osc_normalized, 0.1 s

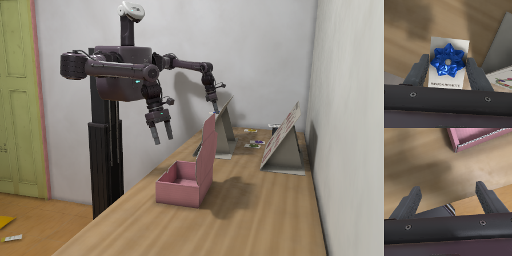R 424 -276 150, 31 -3 -95, -9 -100 0, 85. L 364 511 142, 27 13 -95, 46 -89 0, 57. Base. Camera 1070 -1410 503, -40 89 -23, 91 42 2

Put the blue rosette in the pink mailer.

[-0.002, 0.000, 0.001, 0.000, 0.000, 0.000, -0.54, -0.136, -0.029, 0.017, 0.008, -0.005, 0.055, 0.00, 0.000, 0.000, 0.000]
